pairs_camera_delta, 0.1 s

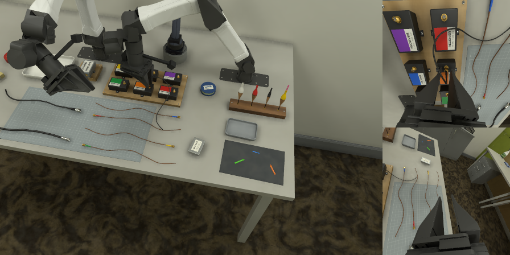R -302 -118 940, 67 73 14, -14 31 -94, 24. L -157 -163 1173, -5 58 81, -41 73 -54, 20. Camera 928, 4 -58 -82

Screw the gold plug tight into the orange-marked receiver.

R: position x=+0 y=+0 z=+0 | L: position x=+0 y=+0 z=+0 rotation rx=+1.2 ry=-14.8 rz=-20.9 grip=-1
